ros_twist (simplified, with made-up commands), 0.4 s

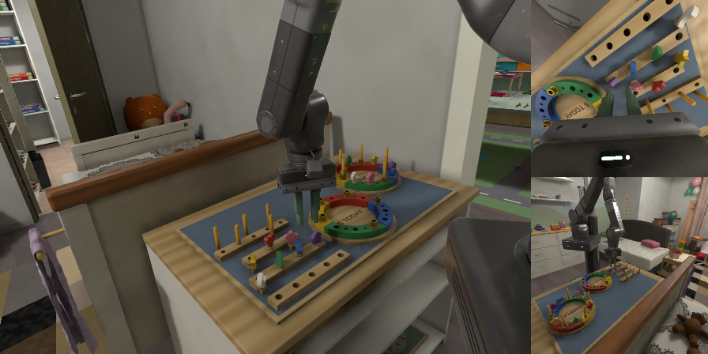R 309 359 88, 0 0 -100, -46 89 0, 21. Base. Camera -276 232 439, 87 32 -39, 31 -95 -9

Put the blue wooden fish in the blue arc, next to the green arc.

twist: {linear: {x: -0.099, y: 0.024, z: -0.022}, angular: {x: 0.00, y: -0.01, z: -0.14}}
gripper: {position: 0.021}
cmd_vel: {linear: {x: 0.000, y: 0.000}, angular: {z: 0.000}}
